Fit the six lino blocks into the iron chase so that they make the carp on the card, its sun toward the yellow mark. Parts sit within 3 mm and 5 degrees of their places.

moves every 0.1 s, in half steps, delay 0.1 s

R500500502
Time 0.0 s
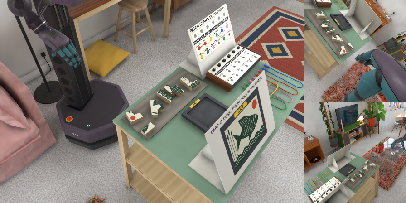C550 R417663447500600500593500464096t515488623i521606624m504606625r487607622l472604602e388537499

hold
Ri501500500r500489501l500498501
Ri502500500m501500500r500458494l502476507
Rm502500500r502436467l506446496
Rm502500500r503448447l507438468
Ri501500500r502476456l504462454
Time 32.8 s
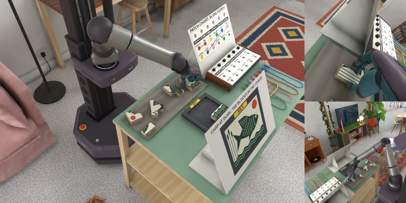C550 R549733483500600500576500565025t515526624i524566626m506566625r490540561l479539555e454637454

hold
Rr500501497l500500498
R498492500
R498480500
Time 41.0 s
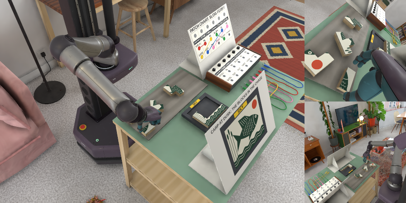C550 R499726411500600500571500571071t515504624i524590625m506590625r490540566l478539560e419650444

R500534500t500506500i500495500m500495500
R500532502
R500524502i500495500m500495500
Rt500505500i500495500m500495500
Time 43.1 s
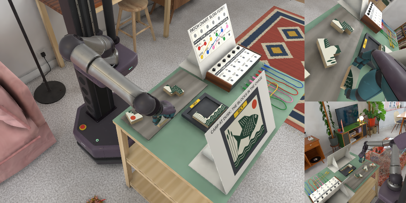C550 R520722419500600500571500571055t515512624i524581626m506582625r490542557l478541551e431649442

R653498566e608516486
R653498566
R653498566499498498500
R653498564
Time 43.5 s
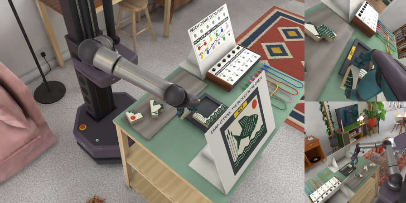C550 R543722428499600501570500572055t515512624i524581626m506582625r490542556l478541551e445651440

R651498566
R644500562
R619504552
R588506539
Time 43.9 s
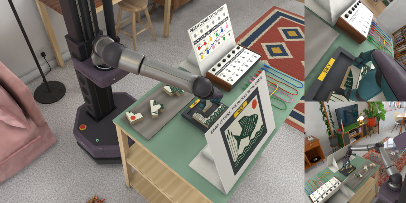C550 R568722438500600500569500572055t515512624i524581626m506582625r490542556l478541551e467656442

R548508521500500500500
R522506509
hold
hold
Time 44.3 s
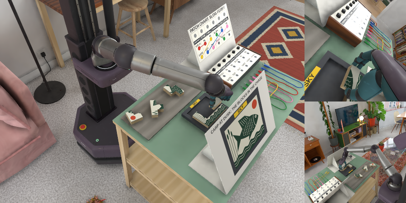C550 R578724442499600500569500572055t515512624i524581626m506582625r490542556l478541551e478660445

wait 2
Rt502514499i499493499r499501500
R498500501
R498504501502498499500
R498508501
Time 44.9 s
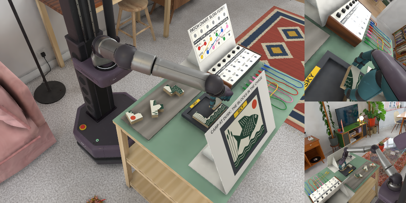C550 R578724442500600500569500572055t516512624i524581625m506582625r490543556l478541551e477660444

R498510501
R498510501502500499500
R498510500
R498510500
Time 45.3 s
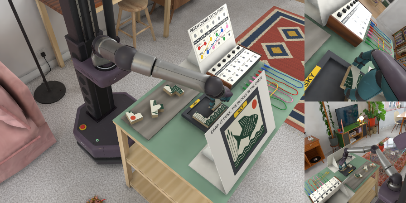C550 R577726442500600502569499573055t516512624i524581625m506582625r490543556l478541551e477661444

R498510500
R498510500
R498512500
R500512500
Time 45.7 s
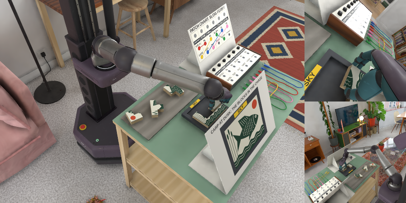C550 R577728442500600502569498573055t516512624i524581625m506582625r490543556l478541551e477662443

R501512502t500514499
R503510503
R505510503
R507508504
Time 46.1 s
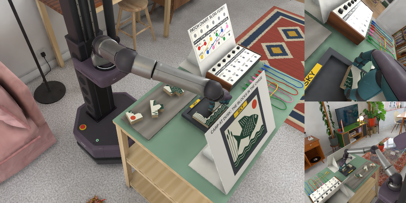C550 R578730442500600502569498573055t515512624i524581625m506582625r490543556l478541551e478664443

R505506503
R501504502
R500504502
hold
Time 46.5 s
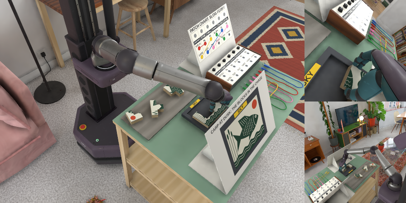C550 R579731442500600502569498573055t515511624i524581625m506581625r490543556l478541551e479664443

hold
hold
R498498500
hold
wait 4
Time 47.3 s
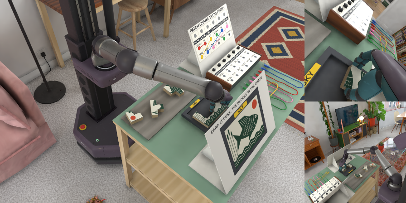C550 R579731442500600502569498573055t515511624i524581625m506581625r490543556l478541551e479664443

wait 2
Rt500510499i500496499m500496499
Rt500503500i500499500m500499500
Rt500499500i500501500m500501500
Rt500497500i500503500m500503500
Rt500495500i500505500m500505500
Ri500504500
Rt500498500r500499502l500499501
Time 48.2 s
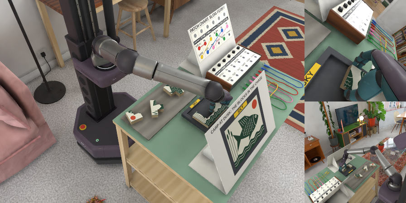C550 R579731442500600502569498573063t515507624i524585625m506585625r490543556l478541551e479664443

Rr500500504l501498505
R498496501r500499504l500499504
R500486502l501498504
R500474502t500493500i500507500m500507500r501497504l501499504
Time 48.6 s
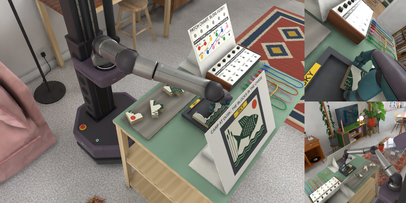C550 R579731442500600502569498573066t515506624i524586625m506587625r490543560l478540554e479664443

R498460501500502500500t500483499i500515500m500518500r500498505l501499504
R487452501500510500500i500514500l500501503
R467462499498528500500r500500502l500500501
R445478498498548500500i500505499r500500501l500500501
